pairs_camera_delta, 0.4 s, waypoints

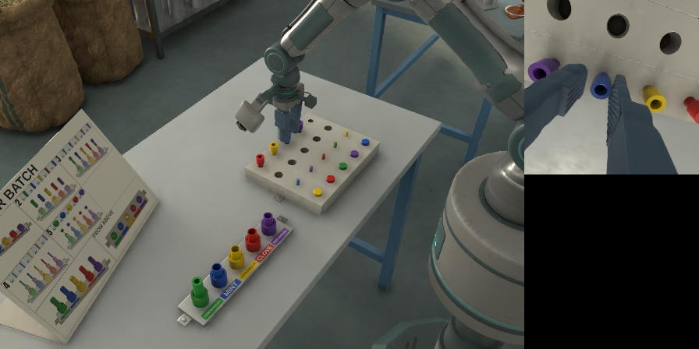R 62 -105 1369, 3 73 69, -61 56 -56, 27. Base. Camera 929, -4 -73 -68

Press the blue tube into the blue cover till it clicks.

position x=-1 y=+1 z=+0 rotation rx=-0.1 ry=+0.0 rz=+0.0 grip=-18 | base forward=+0 left=+0 turn_left=+0.0
